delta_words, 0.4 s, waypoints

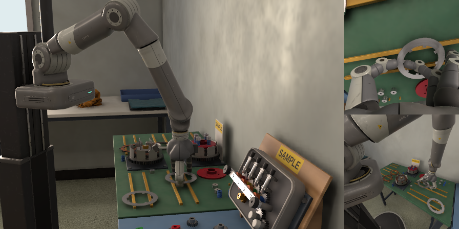R 28 584 1442, 0 100 3, 7 -3 100, 13, tips 0 -21 157, 30 115 165, 0 16 159, -30 115 165. Base. Camera 594, 0 22 98, 100 1 0

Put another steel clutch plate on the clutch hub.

R up 10 close 13t500502499i500499501m500496499r500497502
